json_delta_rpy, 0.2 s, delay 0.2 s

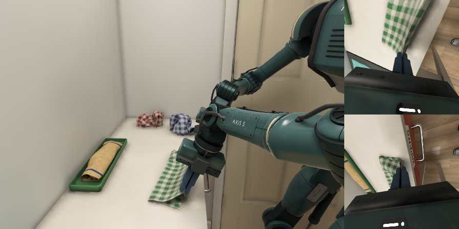R 436 -100 844, 38 -1 -93, -93 1 -38, 2. L 478 152 836, 37 0 -93, -93 1 -37, 2. Base. Camera 452 663 1208, 11 -94 -32, -99 -12 0

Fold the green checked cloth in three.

{"right": {"position": {"x": 10.0, "y": -2.0, "z": 1.3}, "rotation": {"roll": 0.2, "pitch": 4.3, "yaw": 0.0}, "grip": 0.01}, "left": {"position": {"x": 6.5, "y": 0.1, "z": -0.7}, "rotation": {"roll": 0.2, "pitch": 3.8, "yaw": 0.0}, "grip": 0.00}}
